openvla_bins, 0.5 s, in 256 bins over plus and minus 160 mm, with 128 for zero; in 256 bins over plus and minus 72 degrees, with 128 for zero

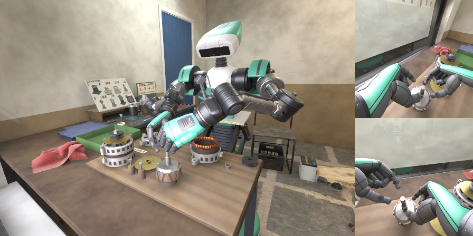R -47 100 579, 29 91 -31, -90 15 -41, 19, tips 15 23 125, 15 71 125, 6 43 74, -10 40 66, -21 39 60. L -24 77 516, -24 61 75, 90 -15 40, 19, tips 15 -23 124, 15 -71 125, 7 -43 74, -10 -41 66, -22 -39 60. Base. Camera 371, -5 -97 -25

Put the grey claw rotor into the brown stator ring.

136 150 119 128 128 128 51 128 128 128 128 128 128 128 128 128 128 128 128 128 128 128 123 144 147 128 128 128 50 128 128 128 128 128 128 128 128 128 128 128 128 128 128 128 128 128 128
